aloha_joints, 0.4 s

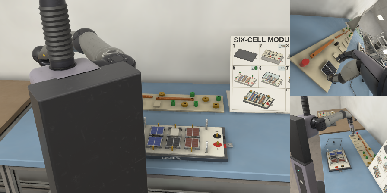R joints 99 8 44 46 115 102 -23, 553 -166 56, -2 -2 -100, -64 -77 2, 49, tips 12 8 105, 20 70 105, 5 70 105, -8 34 55. Torso joints 793. Base. Camera -770 235 694, 78 -44 -45, -52 -85 -5
[1.731, 0.143, 0.763, 0.809, 2.009, 1.780, -0.401, 0.61, 0.012, 0.008, 0.105, 0.020, 0.070, 0.105, 0.005, 0.070, 0.105, -0.008, 0.034, 0.055, 0.793, 0.000, 0.000, 0.000]

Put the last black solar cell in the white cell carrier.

[1.682, 0.144, 0.758, 0.818, 2.003, 1.736, -0.367, 0.61, 0.012, 0.008, 0.105, 0.020, 0.069, 0.105, 0.005, 0.069, 0.105, -0.008, 0.034, 0.055, 0.793, 0.000, 0.000, 0.000]
